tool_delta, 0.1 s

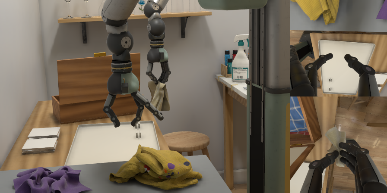R 40 371 1978, -1 100 0, 94 1 34, 0, tips 0 -9 144, 23 10 146, 0 9 146, -23 10 147. L -74 360 1303, 1 100 -1, -100 1 -4, 30, tips 0 25 145, 23 -103 129, 0 -23 147, -23 -102 130. Base. Camera 511, -1 22 98, 100 5 0

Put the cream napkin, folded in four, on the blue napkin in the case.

R538505494500500498500t500502499i500501501m500495498r500500500 L500500500500500500501t500500500i500500500m500500500r500498498 B500500500
